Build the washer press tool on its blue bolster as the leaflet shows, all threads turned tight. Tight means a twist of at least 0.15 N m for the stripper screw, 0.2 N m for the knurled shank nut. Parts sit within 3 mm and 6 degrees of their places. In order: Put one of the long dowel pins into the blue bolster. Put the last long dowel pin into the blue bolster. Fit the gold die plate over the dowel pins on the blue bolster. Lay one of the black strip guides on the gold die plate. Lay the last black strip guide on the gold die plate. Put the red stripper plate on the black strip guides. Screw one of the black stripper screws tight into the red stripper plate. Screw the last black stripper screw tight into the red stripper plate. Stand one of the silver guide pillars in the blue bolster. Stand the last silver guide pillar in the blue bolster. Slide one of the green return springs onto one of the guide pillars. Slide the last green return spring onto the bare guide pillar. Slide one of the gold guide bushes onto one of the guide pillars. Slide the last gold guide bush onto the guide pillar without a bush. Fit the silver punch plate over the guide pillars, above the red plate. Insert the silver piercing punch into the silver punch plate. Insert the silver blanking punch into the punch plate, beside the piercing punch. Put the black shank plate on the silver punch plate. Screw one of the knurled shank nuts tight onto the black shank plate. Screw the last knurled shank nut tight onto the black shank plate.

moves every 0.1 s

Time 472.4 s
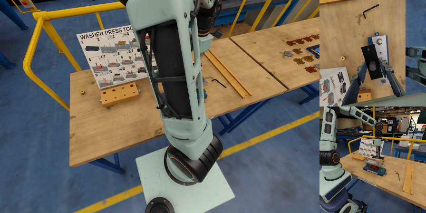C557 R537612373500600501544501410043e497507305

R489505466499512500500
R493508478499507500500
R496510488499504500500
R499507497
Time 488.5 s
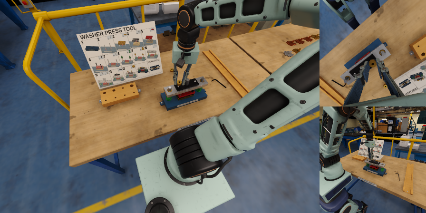C557 R524616360500600500400500504025e573515295

hold
R499501500
R499502500500500501500
R499502500
R500502499
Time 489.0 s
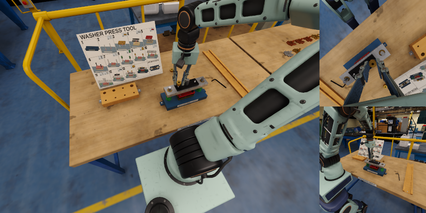C557 R523617360499600500400499504025e573516295

R499502499
R500502500
R500503500
R500504500
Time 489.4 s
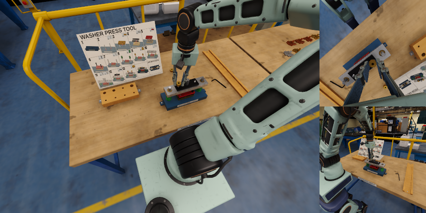C557 R523618360499600500400499504025e573516295

R500504500
hold
R500500500
hold
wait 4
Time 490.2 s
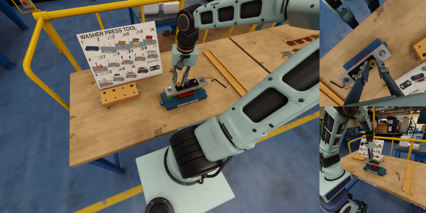C557 R523619360500600500400500504025e573516296

R500500500500515501500
R500500500500531501500
R500500500500543501500
R500500500500549501500
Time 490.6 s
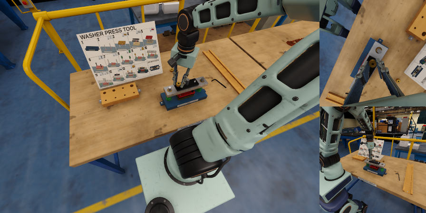C557 R523619360499600500414499550025e566511293

R500500500499553500500
R500500500499555500500
R500500500500554500500
R500500500500554499500
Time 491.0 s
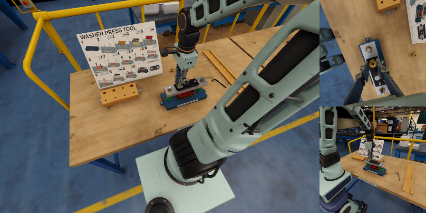C557 R524619360499600500478500598025e552503290

R500500500499553499500
R500500500500554499500
R500500500499553499500
R500500500499553499500
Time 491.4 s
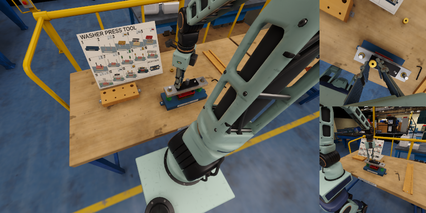C557 R524619360500600500555500583025e539500289

R500500500500553500500e489498499
R500500499500555500500
R500500499500555500500
R499500499500553500500
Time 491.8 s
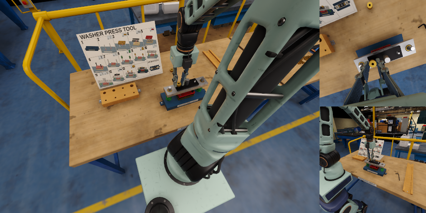C557 R523619360501600500599499516025e534499289

R499500500500553500500
R499500500500554501500
R499500500500555501500
R499500500500554500500
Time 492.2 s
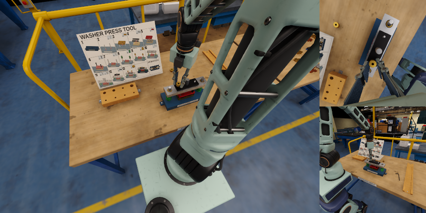C557 R523619360501600499580499439025e531499289

R499500500500554501500e499500500
R499500500500554501500
R499500500500554500500
R499500500500555500500
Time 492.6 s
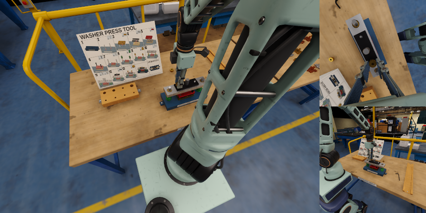C557 R523619360501600499511499401025e530499289

R499500500500553501500
R499500500500554501500
R499500500500554500500
R499500500500554500500
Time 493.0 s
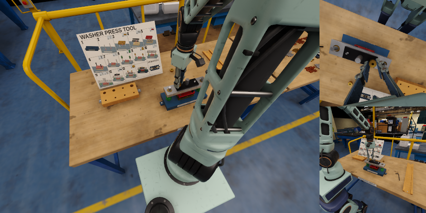C557 R523619360500600499435499424025e529498289

R499500500501554500500
R500500501500550500500
R500500501500533500500
R500500501500516500500e503500499
